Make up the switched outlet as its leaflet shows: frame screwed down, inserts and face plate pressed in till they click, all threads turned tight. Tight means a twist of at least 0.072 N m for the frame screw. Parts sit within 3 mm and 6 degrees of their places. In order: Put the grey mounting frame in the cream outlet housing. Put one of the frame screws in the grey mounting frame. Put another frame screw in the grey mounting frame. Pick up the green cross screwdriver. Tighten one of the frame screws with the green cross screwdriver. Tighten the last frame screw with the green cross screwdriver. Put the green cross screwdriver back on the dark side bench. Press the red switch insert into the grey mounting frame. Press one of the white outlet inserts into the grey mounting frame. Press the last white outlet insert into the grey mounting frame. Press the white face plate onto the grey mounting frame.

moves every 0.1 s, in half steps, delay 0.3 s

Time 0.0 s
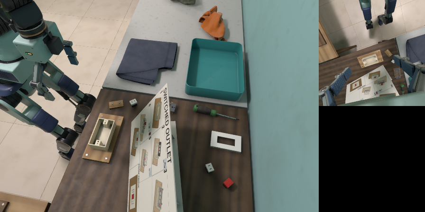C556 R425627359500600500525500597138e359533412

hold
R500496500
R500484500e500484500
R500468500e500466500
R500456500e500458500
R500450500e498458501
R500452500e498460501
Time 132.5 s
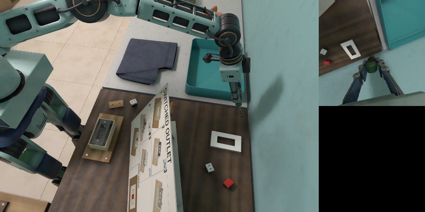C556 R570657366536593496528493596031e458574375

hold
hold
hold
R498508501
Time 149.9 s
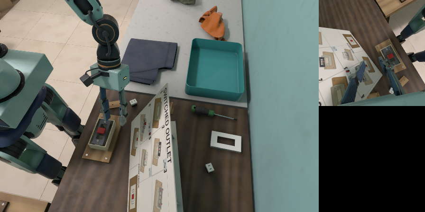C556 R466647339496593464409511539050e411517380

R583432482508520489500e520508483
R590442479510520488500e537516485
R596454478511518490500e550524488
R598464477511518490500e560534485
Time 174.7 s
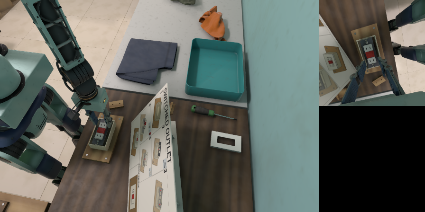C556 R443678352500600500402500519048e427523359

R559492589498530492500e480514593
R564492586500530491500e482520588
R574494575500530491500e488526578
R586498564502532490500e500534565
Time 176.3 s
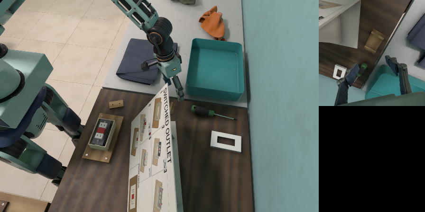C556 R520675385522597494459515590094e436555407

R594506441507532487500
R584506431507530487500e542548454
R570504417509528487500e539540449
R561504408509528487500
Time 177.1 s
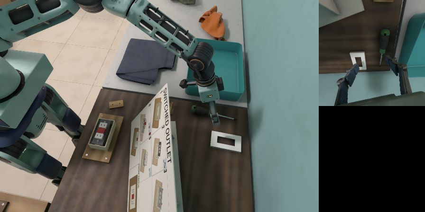C556 R556678357534594491505508600094e455577387

R531522446507516492500
R519536463504510494500
R509542482
R504538494
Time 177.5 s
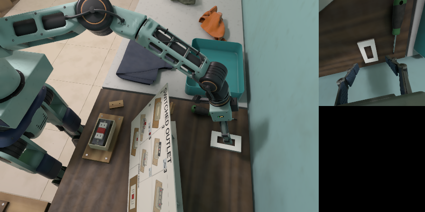C556 R565679341538592490520502598094e460584376

R502526499
R500516500
hold
hold
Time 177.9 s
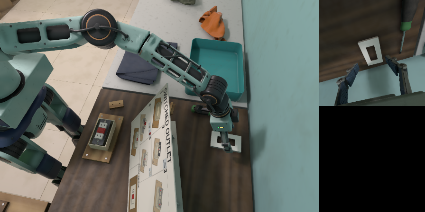C556 R566688338539591490523501597094e461592370

R500500500
hold
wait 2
R501510506
R501522511500498500500
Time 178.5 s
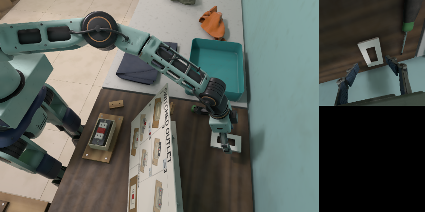C556 R566689338540591490523501597094e461592370

R502528508
R502528504
R499524503
R501514502
R500506500
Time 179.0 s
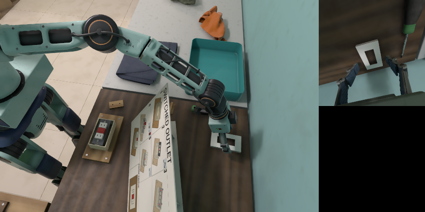C556 R566693340540591490522501598094e461595370

hold
R500500500502500499464
R500500500
hold
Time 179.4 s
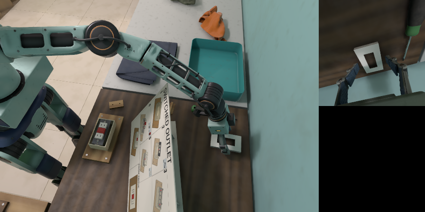C556 R566697340540591490522501598094e461598369

hold
hold
hold
hold
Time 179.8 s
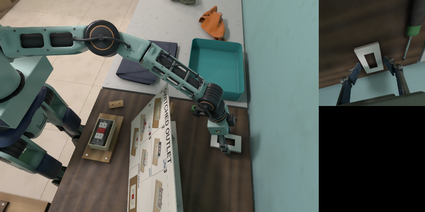C556 R566697340540591491522500598069e462597369

hold
R500488500e498498510
R500470500e500484513
R499442503
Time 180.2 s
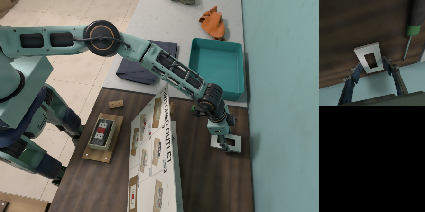C556 R566697340540591491522500598069e462598369

R496422505
R482416518500506504500
R466418535503512505500
R449444558503520505500
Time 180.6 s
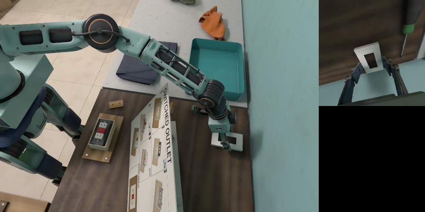C556 R566688340541591491522500598069e461589373

R433472572503524505500
R428486579504526507500e454468595
R424490579504528507500
R426490576502528508500
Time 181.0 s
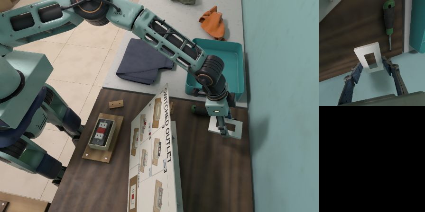C556 R559674347538592490530498595069e457577383

R425490578502528508500
R422490576501530506500
R416490569500530504500e435490576
R412488561500528504500e432490568
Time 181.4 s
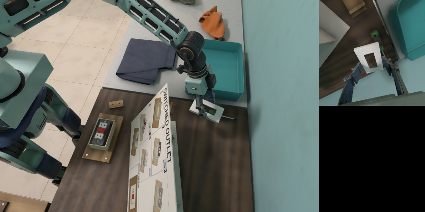C556 R541671366531594485551497586069e443569406

R407488556501528506500e428488561
R406488550500528504500e427488555
R404488544500530504500e425490551
R398488534500530504500e422490546
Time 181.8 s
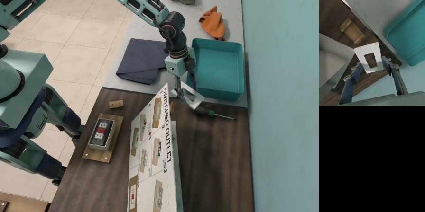C556 R522668381524595479568498573069e427565422

R398488520497530504500
R394492504497530504500
R393492489497530504500
R394492477497530504500e435492522
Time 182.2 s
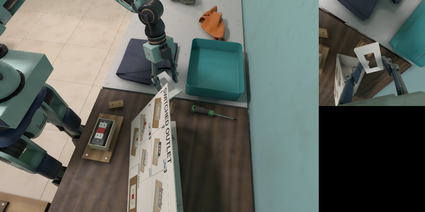C556 R501665390518595475583499556069e410562432

R398494471496530502500
R401498460495530503500
R408500451495530503500
R416508435495530503500
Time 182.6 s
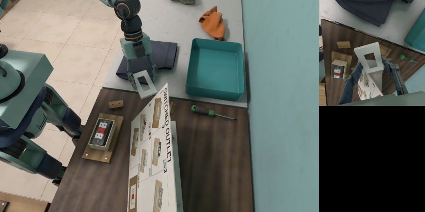C556 R480663387511595471592501539069e398559435

R432512423494530501500e496510506
R442516413493530499500e514520506
R449518409493528499500
R455518411493526499500
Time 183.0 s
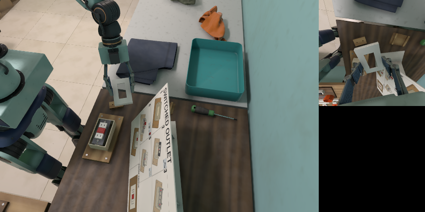C556 R459663377504594467599502517069e389557437

R459516420493524499500
R464516429493520499500
R472520445493516499500e538520494
R483526466496510500500e530524498
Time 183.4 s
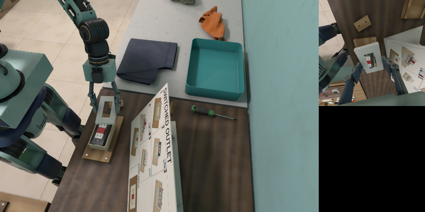C556 R448667357497593463600501495069e395559436

R490532485e524522499
R497526495e514514502
R500516500
R501506502
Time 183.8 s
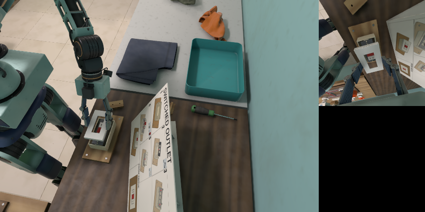C556 R442672345493591459599500483069e404563435

hold
hold
hold
R500500500
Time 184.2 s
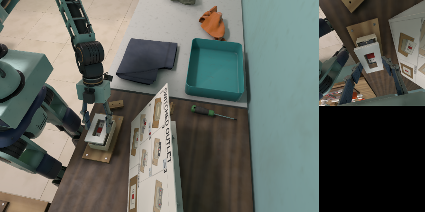C556 R441676344493591459599500483069e406565435

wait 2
R501504502500502500500
R502510504
R503512505
R503510505499500498500
R501512502
R499512498
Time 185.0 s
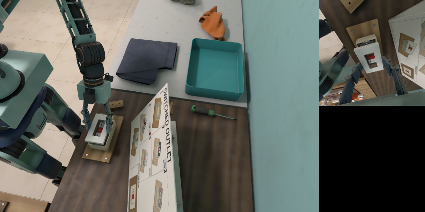C556 R441677345492591459598500482069e406566435

R498514496
R499516498
R500520500
R500520500
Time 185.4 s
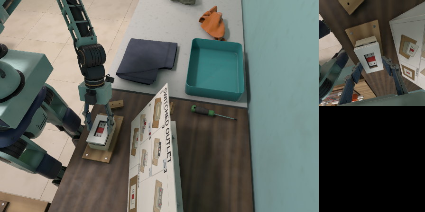C556 R442680345493591459598499482069e407568435

R500518500
R500520500
R500520500
hold
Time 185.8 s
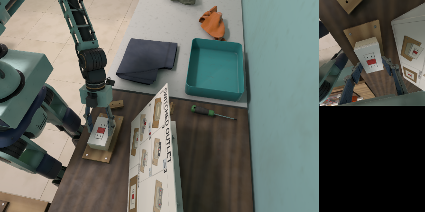C556 R442683345493591459598500482069e410569435

hold
R500512500
R500506500
R500500500
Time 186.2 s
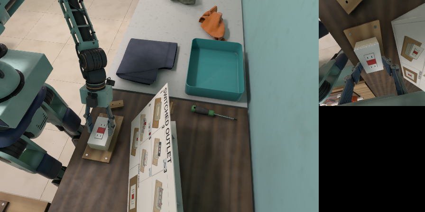C556 R442683345493591459598500482069e409569435

R500498500e498504501
hold
hold
hold
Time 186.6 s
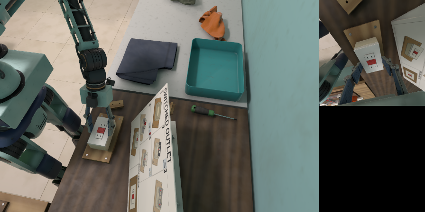C556 R442683345493591459598500482069e409569435

R500500500500502500517
hold
hold
hold
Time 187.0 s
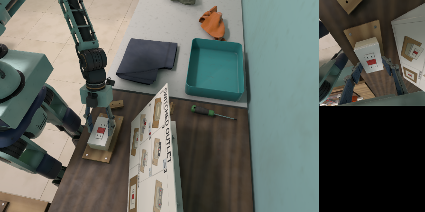C556 R442683345492591459598500482069e409570435

hold
hold
R500488500
R500472500
R502448499
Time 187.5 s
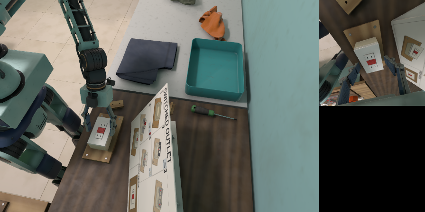C556 R442683345492591459598500481086e409570435

R506428499
R515418499e470464498
R523420497e475476499
R528430497e487484497
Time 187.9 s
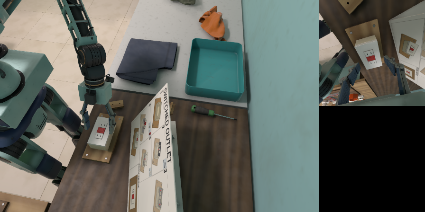C556 R442675345492591459598500481086e404563435

R529442494e495488498
R524456494e502492495
R521466496e503494496
R514476497e501496497
